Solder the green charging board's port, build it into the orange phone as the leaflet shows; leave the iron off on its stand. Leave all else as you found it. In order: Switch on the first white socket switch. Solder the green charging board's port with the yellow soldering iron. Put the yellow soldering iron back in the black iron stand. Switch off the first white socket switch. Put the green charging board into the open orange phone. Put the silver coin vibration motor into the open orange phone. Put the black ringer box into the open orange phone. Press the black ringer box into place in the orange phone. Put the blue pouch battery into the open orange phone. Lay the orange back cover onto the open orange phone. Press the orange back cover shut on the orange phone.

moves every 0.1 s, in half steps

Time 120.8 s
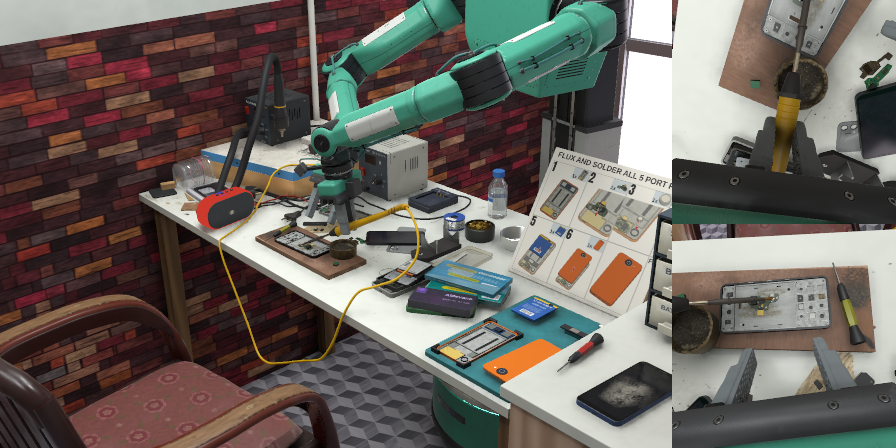C523 R478705724463582456424500565060e498641839 L496696688514599491555500584017e564603654

hold
hold
L502496501
L502494501
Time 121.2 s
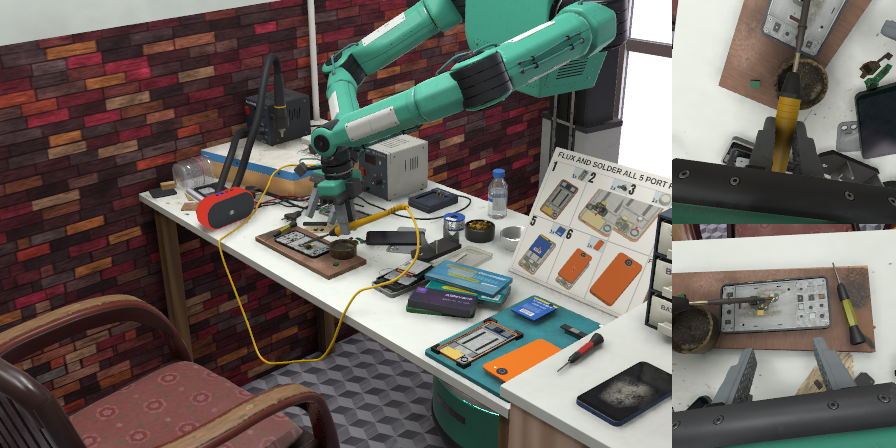C523 R478705724463582456424500565060e498641839 L496696688514599491555500584017e564603654

L505494499
L506496497
hold
L503498499
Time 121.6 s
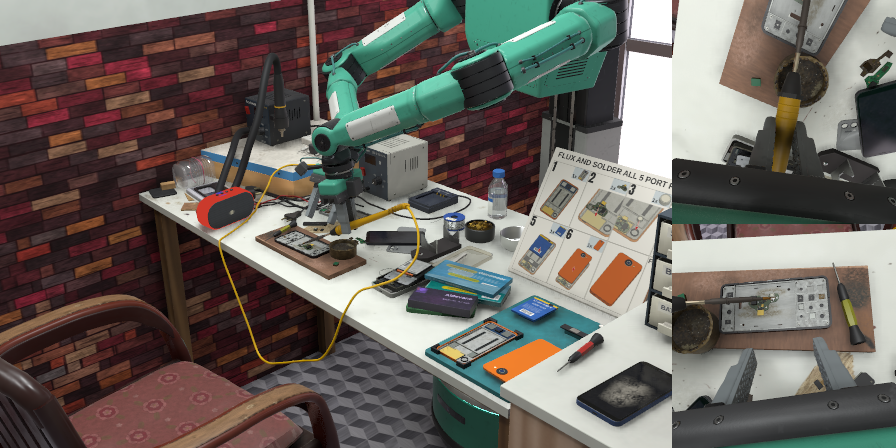C523 R478705724463582456424500565060e498641839 L497696687514599491555500584017e565602653

L503498499
hold
hold
L502500501
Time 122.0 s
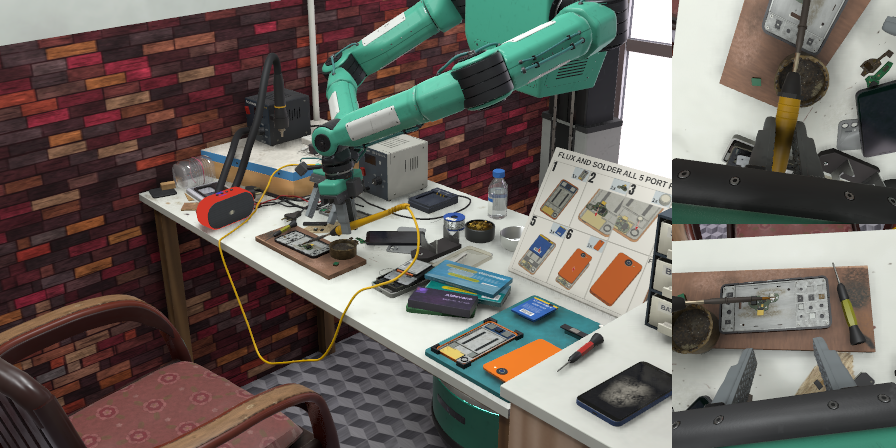C523 R478705724463582456424500565060e498641839 L497696687514599491555500584017e565602653

L502502501
hold
L503500499
hold
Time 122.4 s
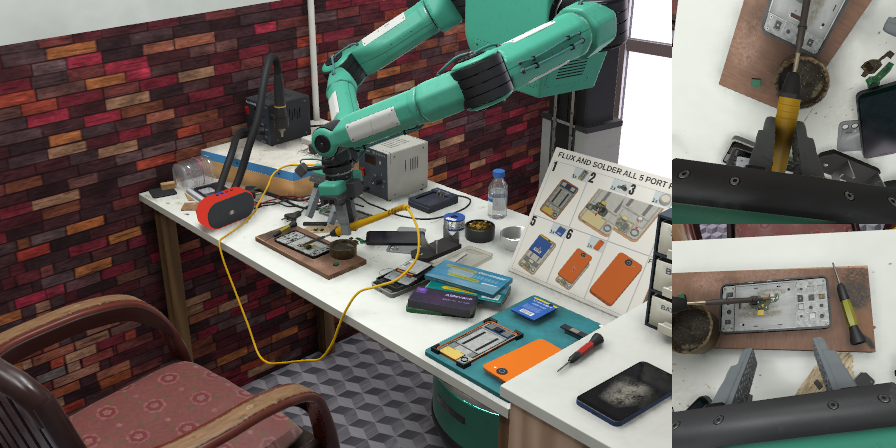C523 R478705724463582456424500565060e498641839 L497696687514599491555500584017e565603653

hold
hold
hold
hold
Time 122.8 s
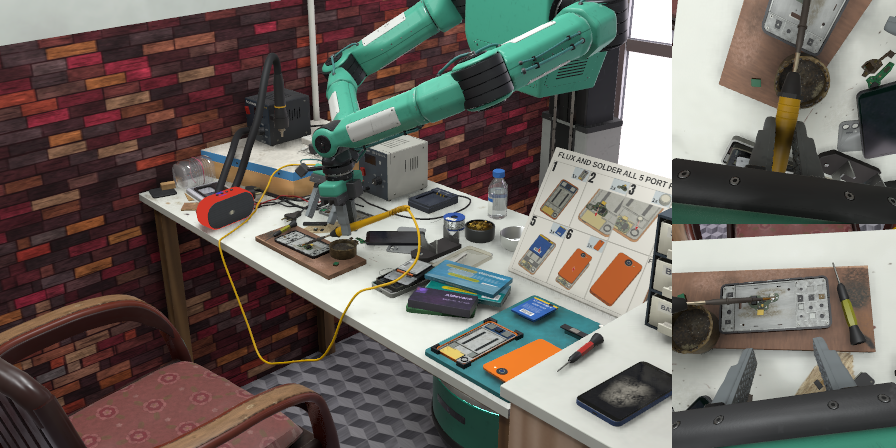C523 R478705724463582456424500565060e498641839 L497696687514599491555500584017e565603653

hold
hold
hold
hold
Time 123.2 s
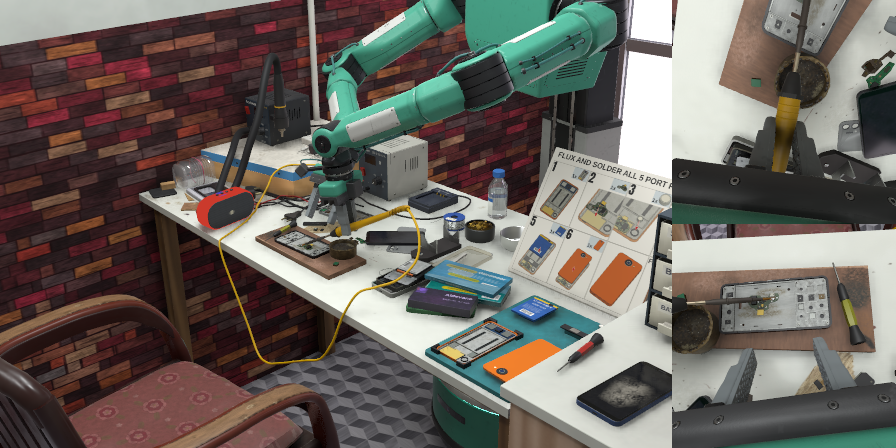C523 R478705724463582456424500565060e498641839 L497696687514599491555500584017e565603653

hold
hold
hold
hold
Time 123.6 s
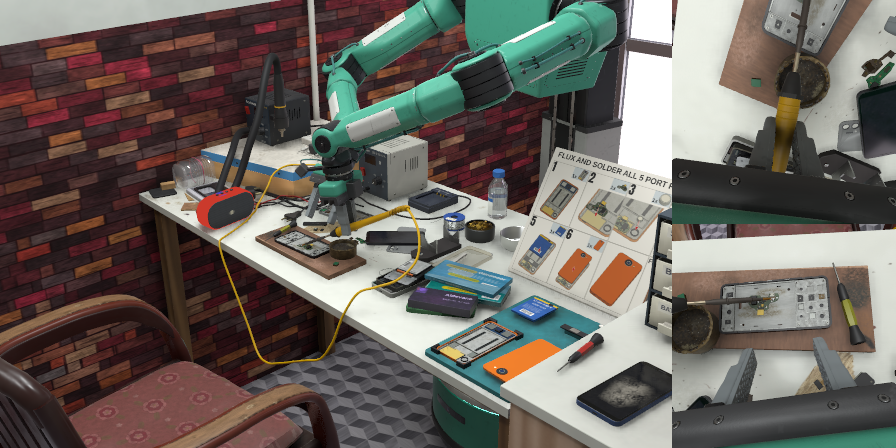C523 R478705724463582456424500565060e498641839 L497696687514599491555500584017e565603653

hold
hold
hold
hold
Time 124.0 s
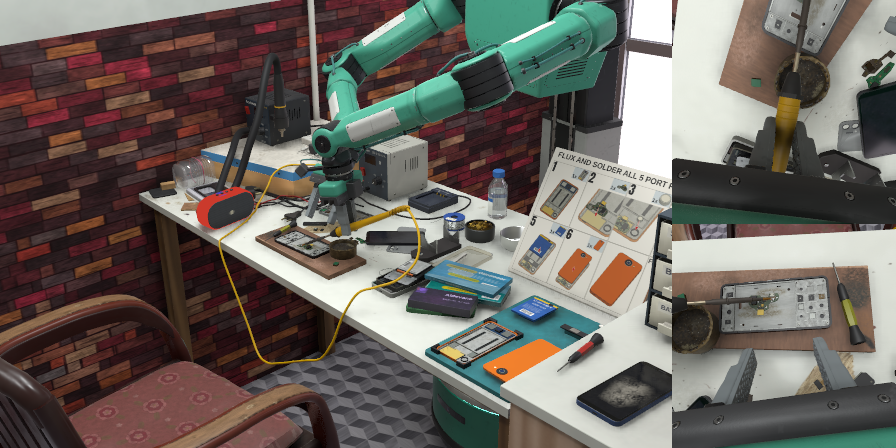C523 R478705724463582456424500565060e498641839 L497696687514599491555500584017e565603654

hold
hold
hold
hold
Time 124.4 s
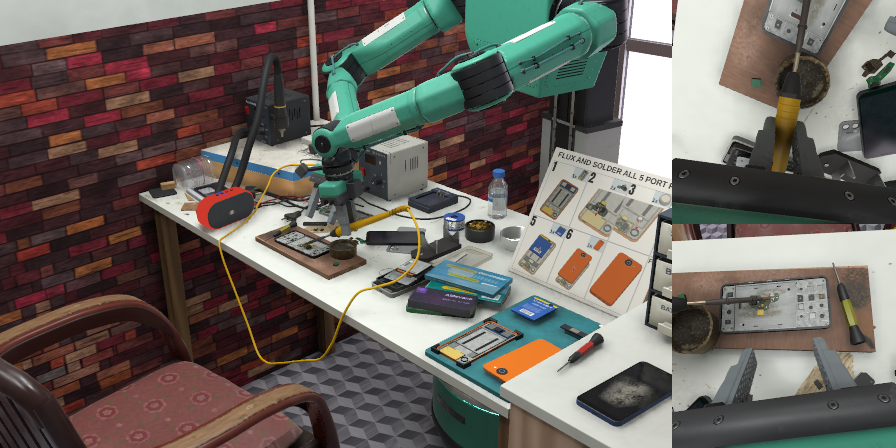C523 R478705724463582456424500565060e498641839 L497696687514599491555500584017e565603654

hold
hold
hold
hold
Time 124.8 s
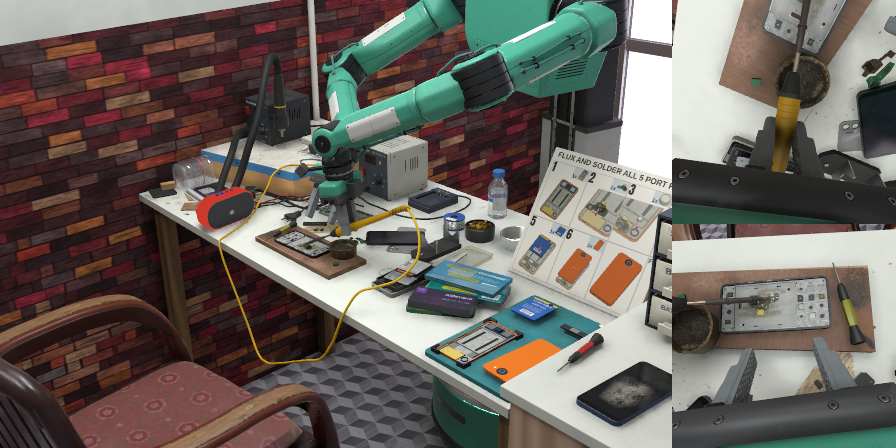C523 R478705724463582456424500565060e498641839 L497696687514599491555500584017e565603654

hold
hold
hold
hold
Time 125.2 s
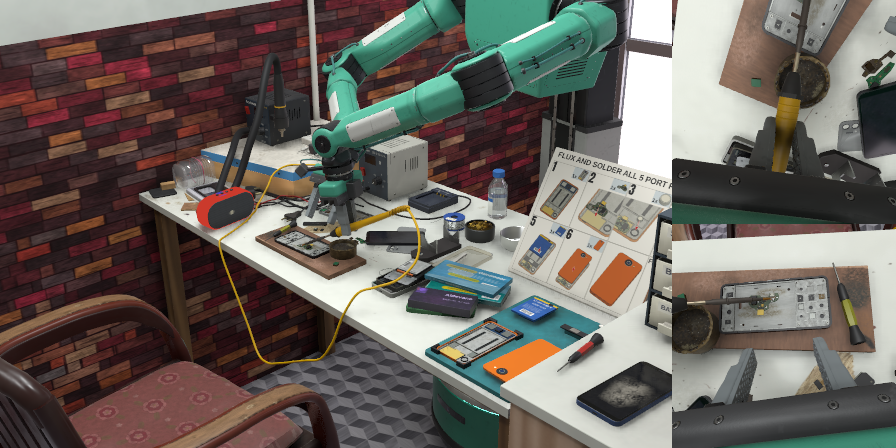C523 R478705724463582456424500565060e498641839 L497696687514599491555500584017e565603654

hold
hold
hold
hold
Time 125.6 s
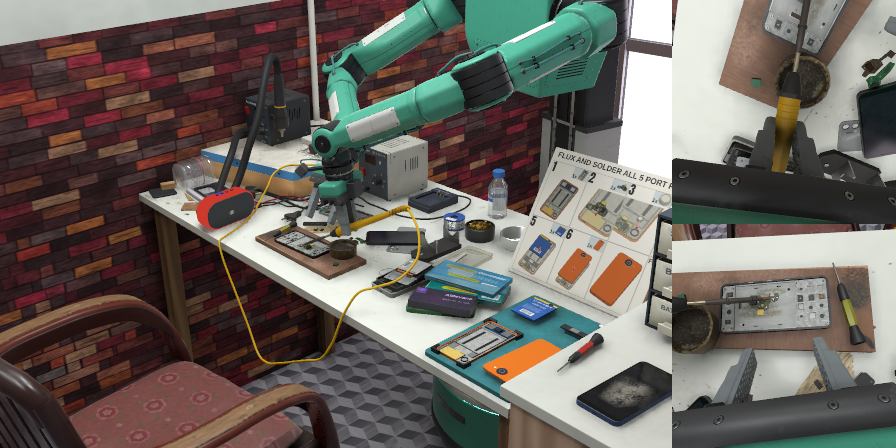C523 R478705724463582456424500565060e498641839 L497696687514599491555500584017e565603654

hold
hold
hold
L502496501
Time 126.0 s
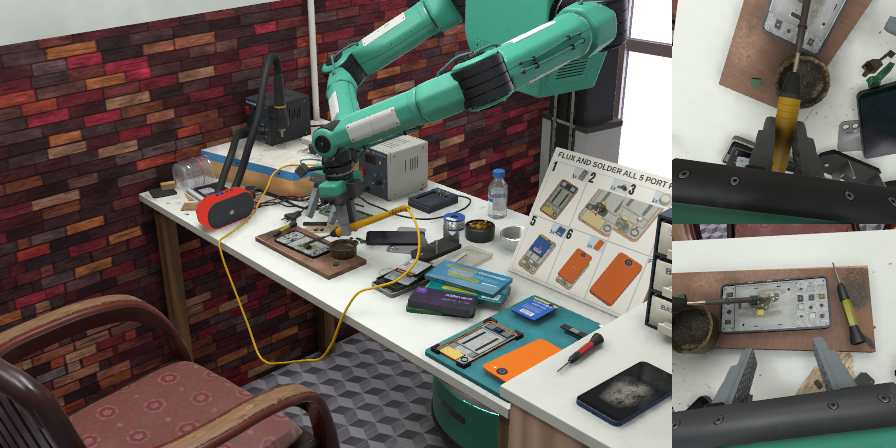C523 R478705724463582456424500565060e498641839 L497696687514599491555500584017e565603654

L502494501
hold
hold
hold
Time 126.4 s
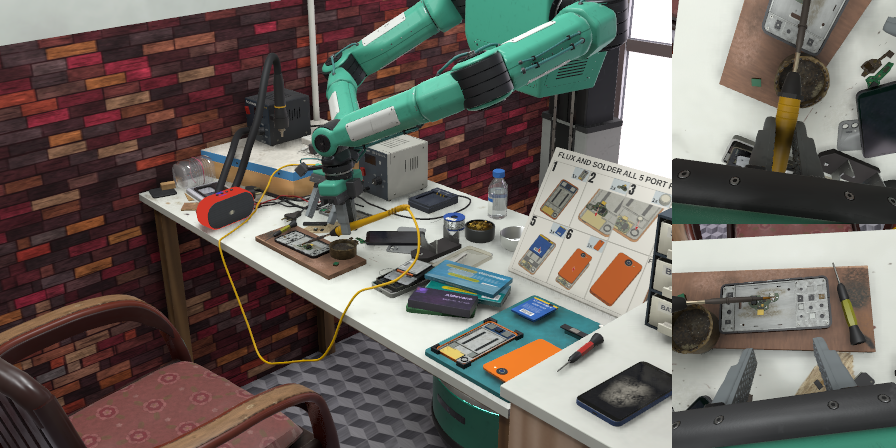C523 R478705724463582456424500565060e498641839 L497696687514599491555500584017e565603653

hold
hold
L503496499
hold
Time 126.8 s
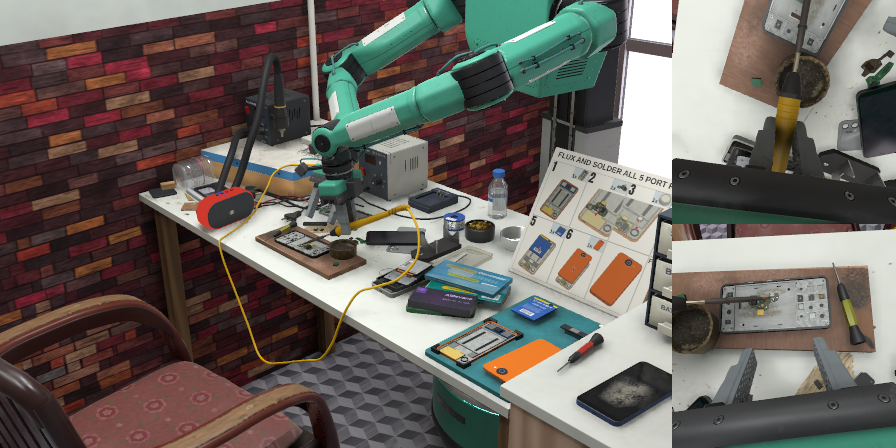C523 R478705724463582456424500565060e498641839 L497696687514599491555500584017e565603653

L502496501
L501498503
hold
hold
